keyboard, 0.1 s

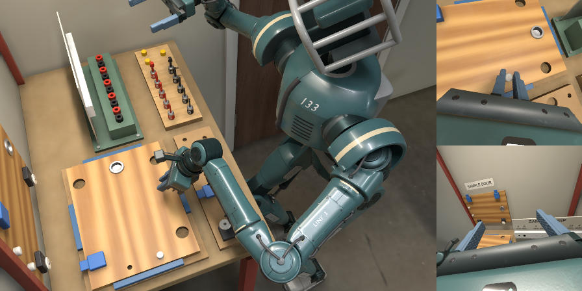R -192 694 943, -83 7 -55, -55 -5 83, 110. L -153 1006 630, -58 81 9, 15 0 99, 16. Base. Camera 1079, 0 80 60, 100 0 0

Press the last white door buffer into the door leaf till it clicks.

L> a5 s23 x16
